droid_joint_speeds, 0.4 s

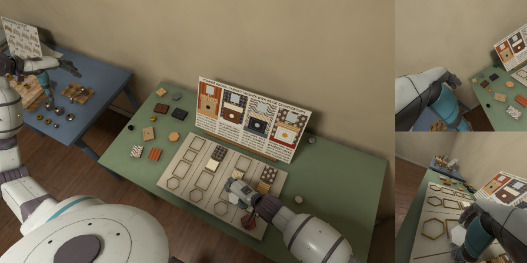R joints 75 60 -94 129 48 -30 22, 461 -62 49, -1 20 -98, 51 85 17, 66, tips 21 15 153, 34 100 155, 9 101 155. L joints 13 68 55 109 78 -106 1, 438 673 484, 0 0 -100, -100 0 0, 119, tips 21 14 152, 34 -129 154, 9 -130 154. Torso joints 520. Base. Camera 160 -197 1143, 41 35 -84, 49 -86 -13

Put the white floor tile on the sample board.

[-0.02, -0.01, 0.01, 0.00, -0.03, -0.01, 0.01, 0.46, 0.000, 0.004, -0.002, 0.000, -0.004, 0.000, 0.000, -0.004, 0.000, 0.00, 0.00, 0.00, 0.00, 0.00, 0.00, 0.00, 0.00, 0.000, 0.000, 0.000, 0.000, 0.000, 0.000, 0.000, 0.000, 0.000, 0.000, 0.000, 0.000, 0.000]
